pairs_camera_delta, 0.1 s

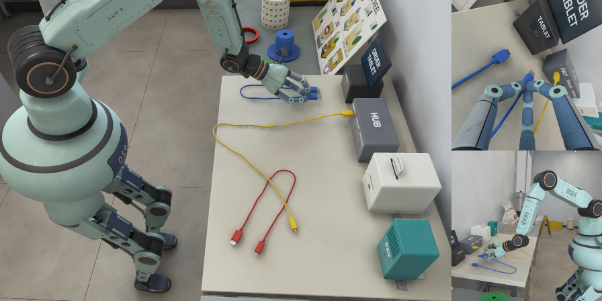R 247 -174 1119, 88 41 25, 6 42 -90, 2, tips 0 -10 146, 7 4 145, -8 7 147. Base. Camera 812, -5 -63 -78

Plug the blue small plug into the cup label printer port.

position x=+0 y=+10 z=-23 grip=-2 thumb thumb_x=+0 thumb_y=+2 thumb_z=-1 index index_x=-1 index_y=+0 index_z=+0 middle middle_x=+3 middle_y=-4 middle_z=-2 | base forward=+0 left=+0 turn_left=+0.0
